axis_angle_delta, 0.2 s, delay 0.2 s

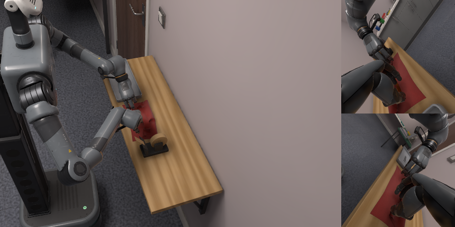R 462 -93 908, 29 2 -96, 2 100 2, 30, tips 17 23 124, 26 70 124, 6 70 125, -13 40 67. L 454 64 908, 29 3 -96, -8 100 1, 31, tips 17 -23 124, 26 -70 125, 6 -70 125, -13 -40 66. Base. Camera 254 -1188 2254, 22 63 -74, 97 -24 7

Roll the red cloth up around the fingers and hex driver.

right position: -1.8 -0.7 -0.9; rotation: -0.05 0.99 0.09 14.6; gripper: 3.1; thumb: 0.0 0.0 0.0; index: 0.0 0.0 0.0; middle: 0.0 0.0 0.0; ring: 0.0 0.0 0.0
left position: -1.8 0.5 -0.8; rotation: -0.06 1.00 0.03 14.8; thumb: 0.0 0.0 0.0; index: 0.0 0.0 0.0; middle: 0.0 0.0 0.0; ring: 0.0 0.0 0.0
base: 0.0 0.0 0.0
